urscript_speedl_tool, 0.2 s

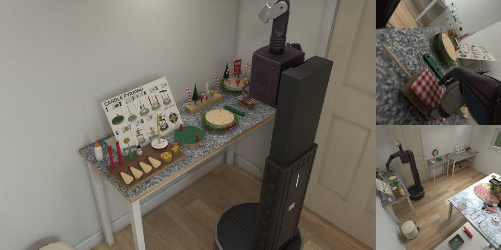R 351 1119 1912, -20 95 23, -75 0 -66, 36, tips 12 6 105, 12 72 106, 5 38 53, -9 36 47, -18 35 43. Base. Camera 1949, -1 57 82, 100 1 0

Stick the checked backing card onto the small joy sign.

speedl(in_tool([0.007, -0.002, 0.021, -0.05, 0.05, -0.03]), a=5)
rq_move(188)
set_thumb([0.000, 0.000, 0.000])
set_index([0.000, 0.000, 0.000])
set_middle([0.000, 0.000, 0.000])
set_ring([0.000, 0.000, 0.000])
set_little([0.000, 0.000, 0.000])
set_base([0.000, 0.000, 0.00])
